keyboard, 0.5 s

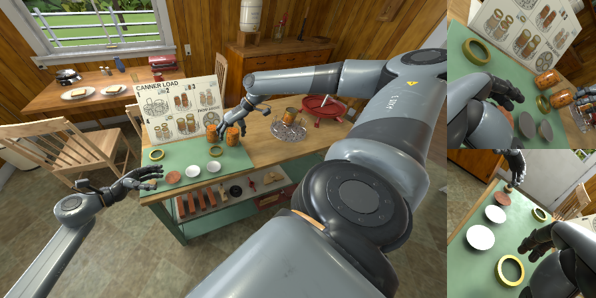R 38 432 501, 0 100 1, -99 0 -16, 81, tips 17 -2 124, 28 95 125, 6 95 124, -13 40 66. L -243 459 299, 98 11 15, 18 -32 -93, 88, tips 17 5 123, 28 -99 124, 6 -100 125, -17 -99 121. Base. Head -37 46. Camera 564, 0 72 69, 100 0 0

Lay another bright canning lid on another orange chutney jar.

R> a102 f30 s72 q33 L> x1
